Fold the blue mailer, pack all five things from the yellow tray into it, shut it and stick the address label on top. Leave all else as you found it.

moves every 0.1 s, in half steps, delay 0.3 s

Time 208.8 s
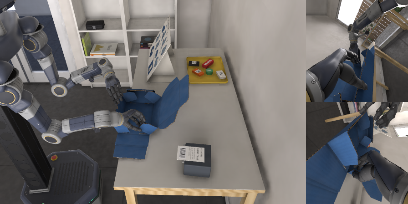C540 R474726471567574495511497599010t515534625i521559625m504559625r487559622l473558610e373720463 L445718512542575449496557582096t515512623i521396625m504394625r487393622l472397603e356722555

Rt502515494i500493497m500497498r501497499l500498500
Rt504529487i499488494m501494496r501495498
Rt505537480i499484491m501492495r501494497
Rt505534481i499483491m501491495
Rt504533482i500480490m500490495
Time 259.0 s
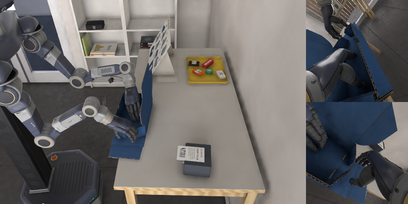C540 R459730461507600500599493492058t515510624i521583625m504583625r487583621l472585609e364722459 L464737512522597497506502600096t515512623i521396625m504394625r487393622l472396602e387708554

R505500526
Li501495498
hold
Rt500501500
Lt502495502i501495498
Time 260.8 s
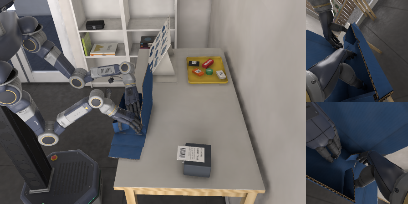C540 R462730476507600500599493492088t514496625i521600625m504598625r487599622l472598606e367721462 L464737512522597497506502600096t515513623i521394624m504395626r487393622l472396602e387708554

R504500524t502494498i501498501 Li500498499
R502500522t503497499i501497502
R503500520t503500500i501494503m501501500
R505500517t502502500i500494502
R504500511t502503501i500497501m501503499 Lm501498500
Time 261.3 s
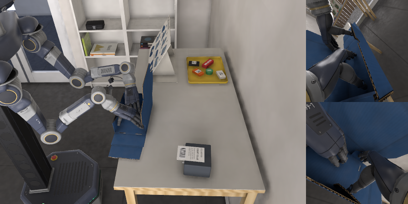C540 R463730482507600500599493492096t515482621i521610622m503605626r487606622l472603603e369721464 L464737512522597497506502600096t515512623i521394624m504394625r487393622l472396602e387708554

R503500506t501503501i500501500
Rt500504501m501504499 Li500497498m501497500
R504500501t501504501m501505499 Lm501497501
Rt500503501 Li501496498
R504500501t499502500m502505499
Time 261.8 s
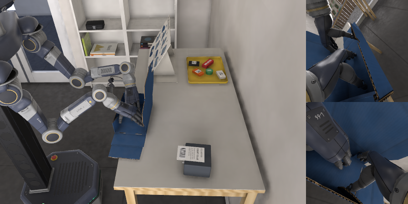C540 R464730486507600500599493492096t517486622i522606624m503604626r487606622l472603603e370720465 L464737512522597497506502600096t515512623i521394624m504394625r487393622l472396602e387708554

R506500501t500501500m502506499
Rt500501499 Lt503496501m501497500
Rt499501500m502506498 Li500496497
Rt502500500m502506498
R494500501t498500500 Li500495497
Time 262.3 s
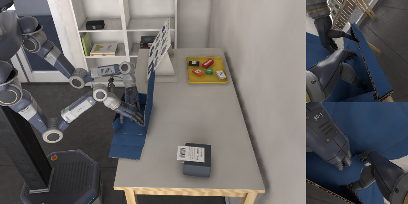C540 R464730486507600500599493491096t516491623i522606624m504605626r487606622l472603603e371720465 L465737512522597497506502600096t515512623i521394624m504394626r487393622l472396602e387708554

R484500503t502500500m502507498
R480500503 Lm501496500
R480502501t500499500 Lt503496501
R490496500t497499500m500500501
R500490498t501497499m499499501 Li501495498
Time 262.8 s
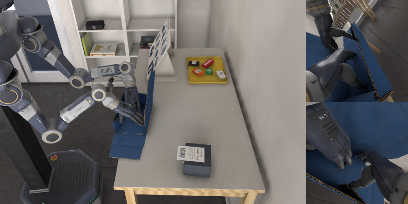C540 R462730486507600500599493492096t517493623i522606624m505610624r487606622l472603603e370720465 L465737512522597497506502600096t515512623i521393623m504394625r487393622l472396602e387708554

R507472495500496500500m499498501
R513452492500494500500t502496499m499498500 Lt503496501i501496498
R510438490500492500500t501497499m499498500 Lt503496500i500502501
R505434493500492500500 Li499504501
R501454496500494502500t500499500 Li499503501
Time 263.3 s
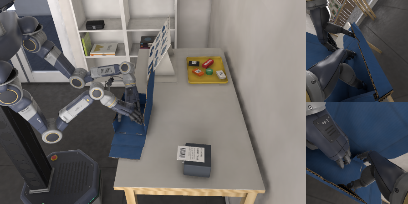C540 R461726486508600500600492494096t518493623i522606624m505609625r487606622l472603603e370720465 L465737512523597497506501600096t515512623i522389622m504394625r487393622l472396602e387708554

Rt496498501m500499500 Lt504496501i500503501
Rt497498501 Lt503496501m501498500
Rt499498500 Li500503501
Rt500499500
hold
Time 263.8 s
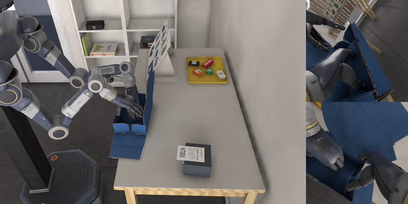C540 R462715485507600500600493499096t516489623i522606624m504607625r487606622l472603603e378717468 L465737512523597497506501600096t515512622i521393624m504393625r487393622l472396602e387708554

hold
Lm501498501
Li500503501
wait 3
Li500504501
Li500505501
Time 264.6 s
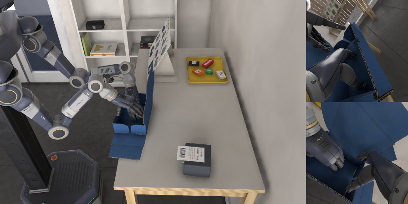C540 R462715485507600500600493498096t515488623i522606624m504607625r487606622l472603603e378717468 L465737512522597497506502600096t515512622i521395624m504393626r487393622l472396602e387708554

Li500505501
Li500506502m501498500
Li500509503
hold
Li501509502
Li501509502m501498499
Li501510502m501499499
hold
Li501511502m499501500
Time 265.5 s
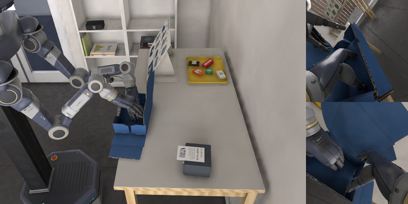C540 R462715485507600500600493498096t515488623i522606624m504607625r487606622l472603603e378717468 L465737512522597497506502600096t515513622i521396625m504393626r487393622l472396602e387708554

Li501512503
Li501513503m499501500
Li501512503
hold
hold
Li502512503
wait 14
Li503512502
hold
hold
Li502512503
hold
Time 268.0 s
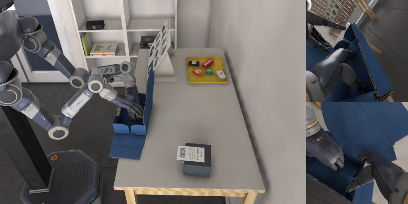C540 R462715485507600500600493498096t515488623i522606624m504607625r487606622l472603603e378717468 L465737512522597496506502600096t515513622i521397625m504393625r487393622l472396602e388708554

hold
Lt503494501
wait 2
R487492472502492486500t500506501i499496501m500494500r500495500l500496502
R472486442503486471500t500513501i499488501m500487500r500488500l500490505
R464488431502482467500t500514501i500487501m500487500r500488500l500490505
R464492433502482467500i500489500m500487501r500488500l500489503
R463500440505480469500i500489500m500487501r500488500l500489502
R464508443509480470500i500489500m500488500r500488500l500487500
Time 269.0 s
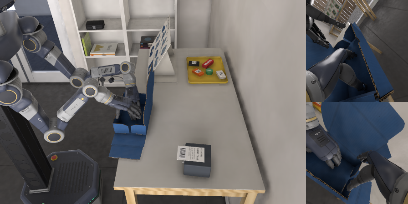C540 R460713479517598502598483503092t515493624i521600626m504600625r487600622l472597606e371720463 L465737512522597497506502600096t516513622i521397625m504393625r487393622l472396602e388708554

R464518445511478472500t499502498i500489500m500488500r500488500l500488500
R462524448512476474500t499509500i500489500m500489500r500488500l500496500
R462526448512478474500t500511500i500495500m500495500r500495500l500497500
R462526448512478474500t500511500i500494500m500496500r500495500
R463526450512476474500t500511500r500498500l500498500
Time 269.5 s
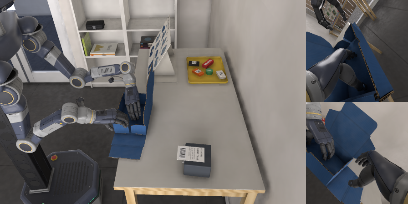C540 R451714463544589514587454520061t515504625i521581626m504580626r487581622l472577609e343723454 L465737512522597496506502600096t515513622i521397625m504393625r487393622l472396602e388707554

R465524451514476473500t500507499i500493499m500496499r500498500
R467524451513476471500t500502500i500499500m500499500
R467526451511476472500t500502500i500501500
R468528455510478476500m500501500
R471530462509480480500
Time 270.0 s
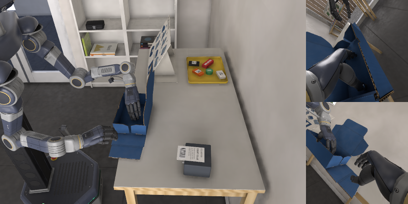C540 R441720449559573534567432530035t515520624i521570625m504571625r487572622l472574609e330721456 L465737512522597496506502600096t515513622i521397625m504393625r487393622l472396602e388707554

R477532474507482483500
R482536481506486487500
R486540490505490493500 Li501512503
R489542496502494498500
R492546499500496500500
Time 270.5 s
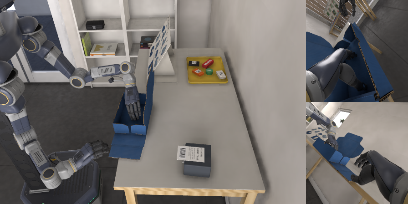C540 R433727437566555551544417533034t515522625i521571625m504572625r487572622l472574609e342723458 L465737512522597496506502600096t515513622i521397625m504393625r487393622l472396602e388707554

R492546501502496500500
R490546502
R492546499500498498500
R498544500500498498500
R506542501
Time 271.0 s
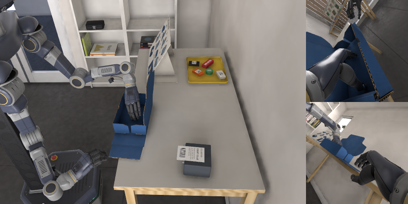C540 R429739436565551556539414533034t515522625i521571625m504572625r487572622l472574609e348724458 L465737512522597496506502600096t515513622i521397625m504393625r487393622l472396602e388707554

R525538506500498500500
R541528511
R540504509
R529478505
R516450501
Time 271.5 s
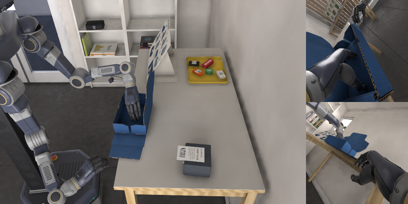C540 R431751436565549557537413532034t515522625i521571625m504572625r487572622l472574609e356724457 L465737512522597496506502600096t515513622i521397625m504393625r487393622l472396602e388707554

R507430503
R508422509493498497500
R513424516486494492500 Li502512502
R522432522479490487500
R531440525477486486500 Li502512503
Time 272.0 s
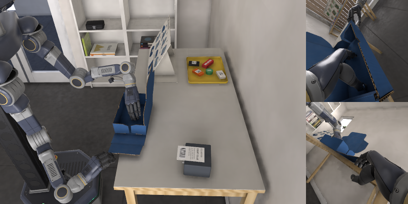C540 R437742438565550557537413533034t515522625i521571625m504571625r487572622l472574609e356724457 L465737512522598496506502600096t515513622i521397625m504393625r487393622l472396602e388707554

R539448528475486484500
R545456527471486483500i500502500
R548458528471484483500i500501500
R546458529471484483500
R543464535471486483500
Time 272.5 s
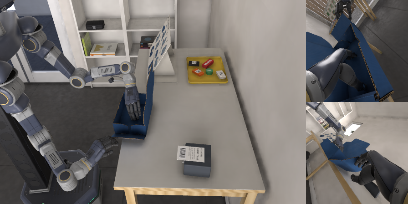C540 R444725443565553554524418552034t515522625i521571625m504571625r487572622l472574609e360723457 L465737512522597496506502600096t515513622i521397625m504393625r487393622l472396602e388707554

R538470542471486483500
R535476547471486483500
R535478551470486481500m500502501
R536480553470484481500 Li502511502
R534484555471484483500
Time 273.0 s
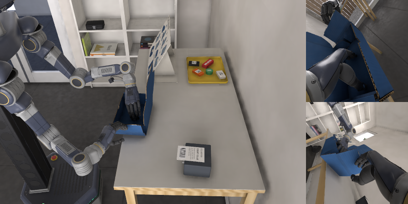C540 R456715452567557548502434575034t515522625i521572625m504571625r487572622l472574609e372721456 L465737512522598496506502600096t515513622i521398625m504393625r487393622l472396602e388707554

R531496560471486485500
R529510562473490486500
R526526546480498491500
R521538527486506498500m500499500
R515544516488512502500
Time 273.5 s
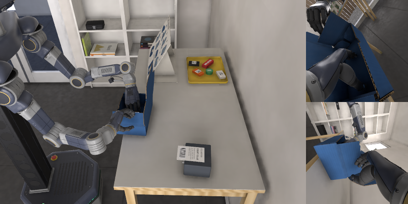C540 R466710466570558542481459589035t515522625i521572625m504572626r487572622l472574609e379718457 L465737512522598496506502600096t515513622i521397625m504393625r487393622l472396602e388707554

R508542511486516502500i501502501
R504538511484518503500
R502536514482520503500m500500499
R500536514480524503500
R498538513476528504500
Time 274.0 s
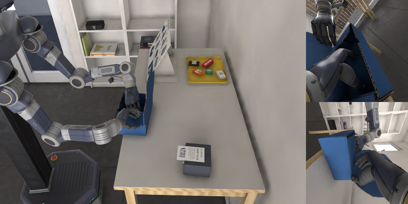C540 R471719474574561529485474595035t515522625i521572625m504572626r487572622l472574609e375719459 L465737512522597496506502600096t515513622i521397625m504393625r487393622l472396602e388707554

R497542509475528506500
R497542507476526504500i501499499
R497528505486516502500i501498499
Rt501503499
Ri500497500
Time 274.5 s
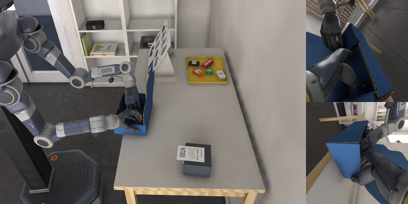C540 R471728476575567499508493599037t514520625i521573626m504572625r487572622l472574609e364722459 L465737512522597496506502600096t515513622i521397625m504393625r487393622l472396602e388707554

hold
Rt501505500i500498500r500495500l500495500
Rt502510499i500496499m500498500
Rt502515497i499494498m500497499
Rt502512498i499495499r500499500
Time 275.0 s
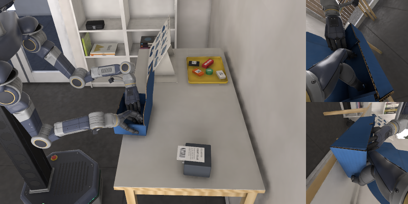C540 R471731476574567490515499599037t514520624i521573625m504572625r487572622l472574609e361723459 L465737512522597496506502600096t515513622i521397625m504393625r487393622l472396602e388707554

R500504500t502516496i500493498m500498499
R500506500t504527492i500487497m500496499 Li502512503
R500508498t505533487i500482495m500494498
R500508498t505531488
R500510500t505530488i499485496m500494499r500497500l500497500
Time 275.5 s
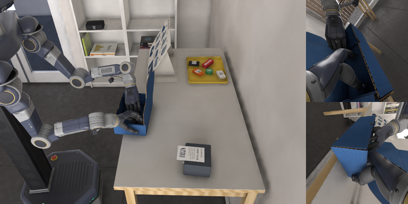C540 R471732475574567489515500599031t514524624i521571625m504569624r487567622l472569609e361723459 L465737512522598496506502600096t515513622i521397625m504393625r487393622l472396602e388707554

R500512500500500502500 Li502511502
R502514498i499483495m500495499r500497500l500497500
R502514498500498502500
R501512496m501494498
R503512495502498502500
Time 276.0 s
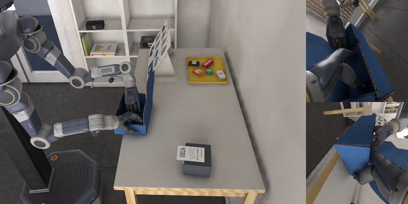C540 R470732473574566489515499599018t513532622i520567624m504564623r487565622l472567609e361723459 L465737512522597496506503600096t515513622i521398625m504393625r487393622l472396602e388707554

R504510497502496502500
R502508498502496502500 Li503512503
R502508498i500482495
R502508498502498502500t506526490
Li503511502
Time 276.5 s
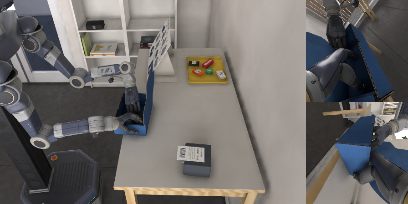C540 R470732473575566492513497599017t513533622i520567624m504564623r487564622l472566609e361723459 L465737512522597496506502600096t515513622i521397625m504393625r487393622l472396602e388707554

hold
Ri500482494m500493497
Li502512503
Li502511503
Li502512503
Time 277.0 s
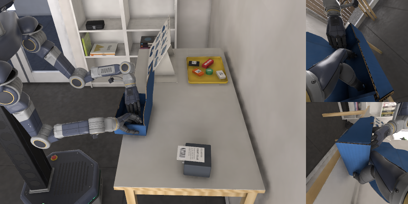C540 R470732473575566494511496599017t513533622i520567625m504564624r487564622l472566609e362723459 L465737512522597496506502600096t515513622i521397625m504393625r487393622l472396602e388707554

hold
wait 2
R502512502496502503500t505519493i500486496m500494498
R503516504494504503500t502507498i500495499m500498499
R503522504496504503500t500499500i500501500m500501500r500501500l500501500
R503528504497504505500
